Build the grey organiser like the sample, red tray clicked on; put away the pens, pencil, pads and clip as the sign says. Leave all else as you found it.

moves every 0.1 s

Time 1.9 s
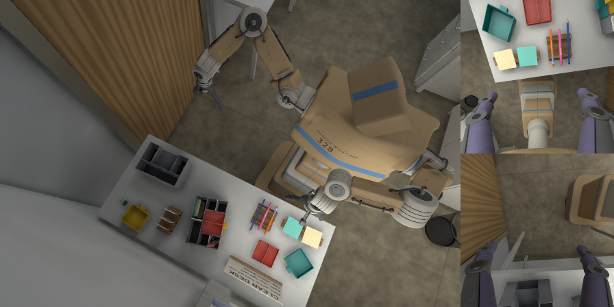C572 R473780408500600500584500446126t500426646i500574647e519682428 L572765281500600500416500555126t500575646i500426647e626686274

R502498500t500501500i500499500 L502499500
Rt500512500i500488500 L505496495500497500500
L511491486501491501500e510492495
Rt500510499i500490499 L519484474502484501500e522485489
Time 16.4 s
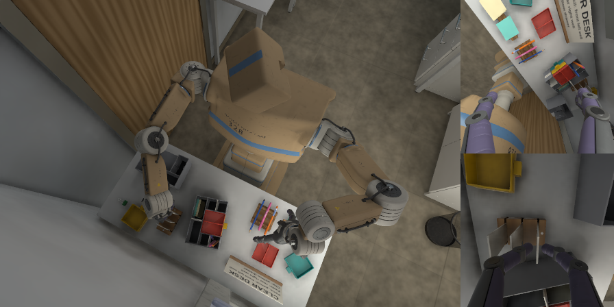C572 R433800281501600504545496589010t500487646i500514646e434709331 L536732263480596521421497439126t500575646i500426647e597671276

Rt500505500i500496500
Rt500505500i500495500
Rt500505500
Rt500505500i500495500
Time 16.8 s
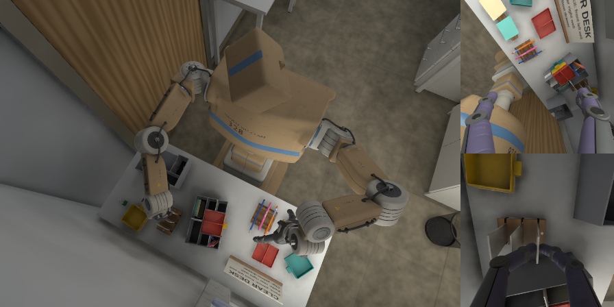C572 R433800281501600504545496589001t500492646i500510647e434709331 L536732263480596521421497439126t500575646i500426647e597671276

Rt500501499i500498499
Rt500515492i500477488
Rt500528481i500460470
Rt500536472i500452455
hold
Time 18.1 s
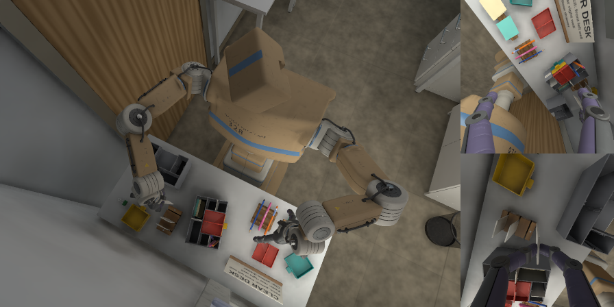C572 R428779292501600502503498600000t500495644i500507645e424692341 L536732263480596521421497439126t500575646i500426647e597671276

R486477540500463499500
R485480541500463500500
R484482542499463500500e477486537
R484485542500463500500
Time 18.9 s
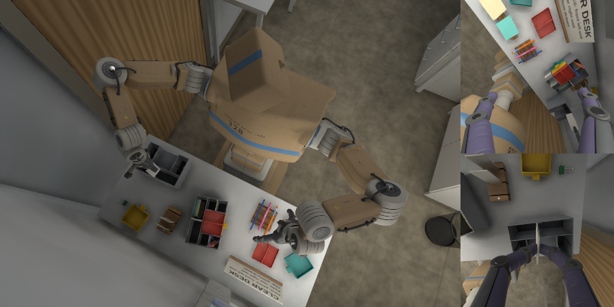C572 R416769323500600500417500555000t500495644i500507645e406681374 L536732263480596521421497439126t500575646i500426647e597671276

R495513515500483500500
R498510507501492500500
hold
hold
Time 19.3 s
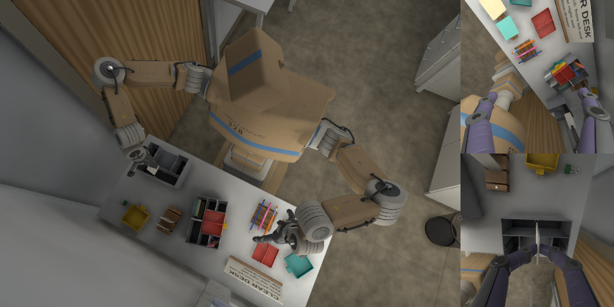C572 R414774327500600500409500541000t500495644i500507645e403683377 L535732263480596521421497439126t500575646i500426647e597671276

hold
hold
R501499501
R501499500
R502499499
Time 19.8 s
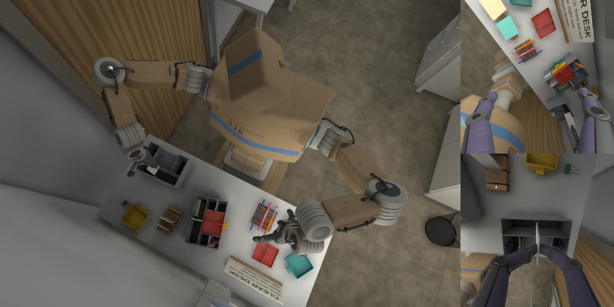C572 R415774327500600500409500542000t500495644i500507645e403683376 L535732263480596520421497439126t500575646i500426647e597671276

hold
hold
hold
R501501499500499502500
R502503498500499503500
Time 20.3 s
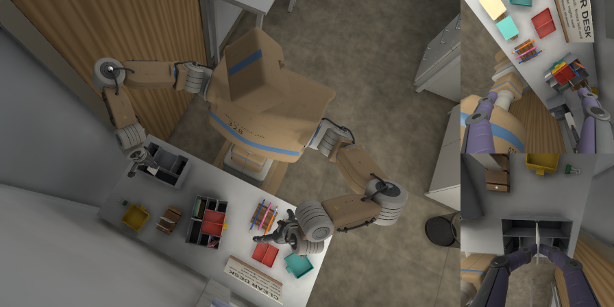C572 R415774326499600500409499541000t500495644i500507645e404683375 L535732264480596520421497439126t500575646i500426647e597671276

R502503498
R502502500500500501500
R501501501
R501501501
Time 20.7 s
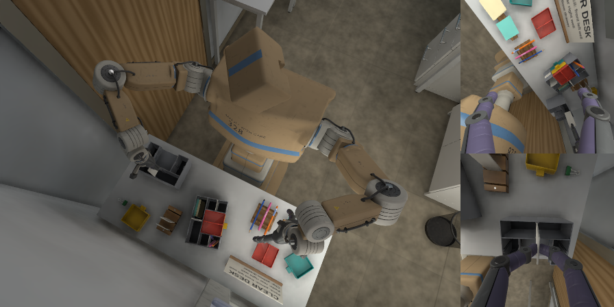C572 R415776326497600501409497541000t500495644i500507645e404684374 L536732263480596521421497439126t500575646i500426647e597671276

R501502501i500452456
R501503501
R501504501
R501503501
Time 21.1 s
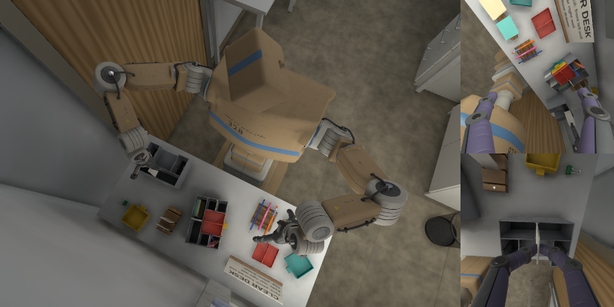C572 R415777326497600501409497541000t500495644i500507645e404685373 L536732263480596520421497439126t500575646i500426647e597671276

R501501501
R501500501
hold
hold
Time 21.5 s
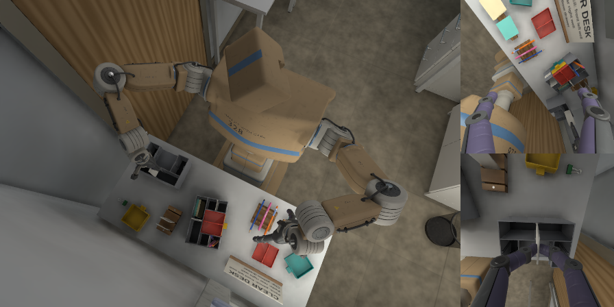C572 R415778326497600501409497541000t500495644i500507645e404685373 L536732263480596520421497439126t500575646i500426647e597671276

R501508501e497510496
R501519501e494519493
R500529501e493525491
R500533501e494524491
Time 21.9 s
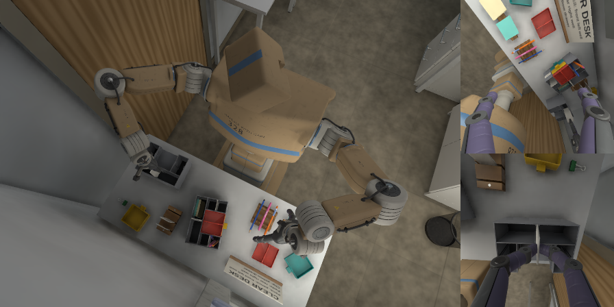C572 R415786326497600501409497541000t500495644i500507645e402692371 L536732263480596520421497439126t500575646i500426647e597671276

R501533501e495525491
R501527501e495525494
R501521501e497520495
R501514501e499512496
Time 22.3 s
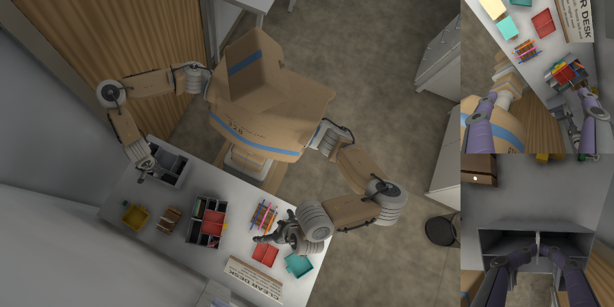C572 R415798326497600501409497541000t500495644i500507645e400701368 L536732263480596520421497439126t500575646i500426647e597671276

R501507501
hold
hold
hold
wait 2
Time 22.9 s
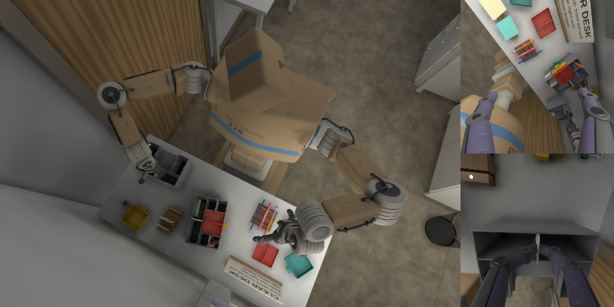C572 R415801326497600501409497541000t500495644i500507645e399703368 L536732263480596520421497439126t500575646i500426647e597671276

R501497501
hold
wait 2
R501499500t500519490i500470482
Rt500499500i500499500
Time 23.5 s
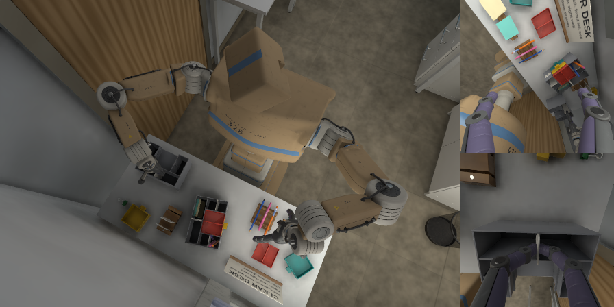C572 R415800326497600501409497541000t500494645i500507646e399702368 L536732263480596520421497439126t500575646i500426647e597671276

Rt500498500i500502500
R501498501t500497500i500504500
Rt500494500i500506500
Rt500492500i500507500
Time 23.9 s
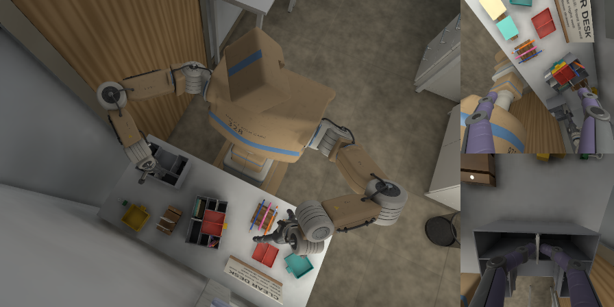C572 R415800326497600501409497541008t500488645i500513646e399702368 L536732263480596520421497439126t500575646i500426647e597671276

Rt500494500i500504500
hold
R501492501t500499501
R501480501
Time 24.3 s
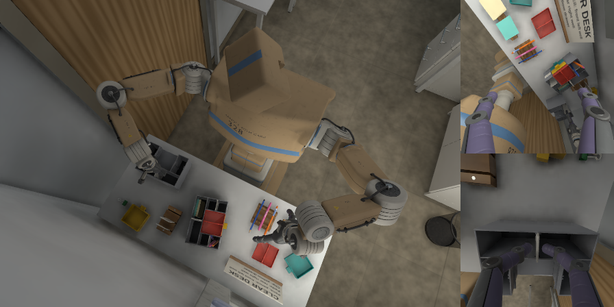C572 R415799326497600501409497541015t500484646i500515646e399702368 L535732263480596521421497439126t500575646i500426647e597671276

R501471501
R501470501i500500501
R501477501
R501488501
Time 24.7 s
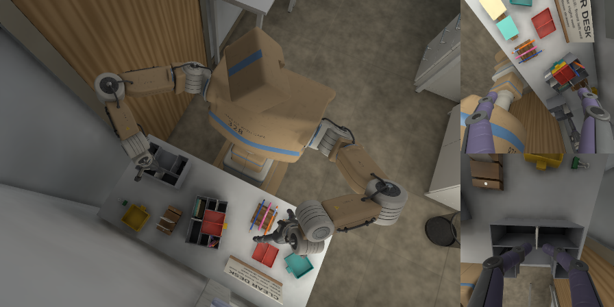C572 R415788326497600500409497541015t500484646i500516647e400696371 L536732263480596520421497439126t500575646i500426647e597671276

hold
hold
hold
hold
B501503505
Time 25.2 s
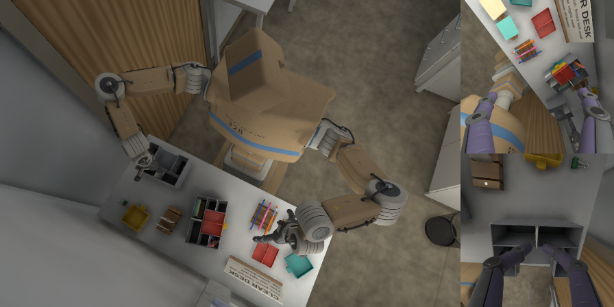C572 R415788326497600501409497541015t500484646i500516647e400696371 L536732263480596520421497439126t500575646i500426647e597671276

B502511519
B504522536
B506531550
B507534555
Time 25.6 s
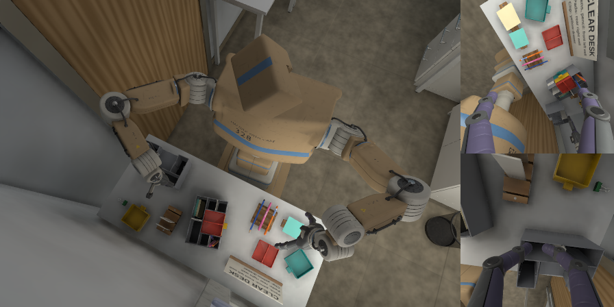C572 R430788306497600500405497530015t500484646i500516647e408696353 L557732258478596518428497430126t500575646i500426647e613671278

B506532551
B504525539
R497499504 B502513521
hold
